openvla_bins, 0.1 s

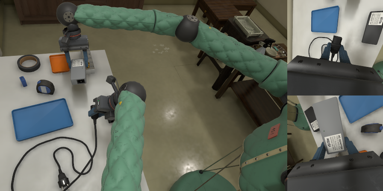R -281 -134 946, 2 84 54, -98 12 -15, 58. L -180 68 817, -69 33 64, 71 17 68, 26. Camera 872, 19 -59 -78

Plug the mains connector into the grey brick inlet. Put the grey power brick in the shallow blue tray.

132 125 122 126 134 130 110 125 122 122 128 120 139 0
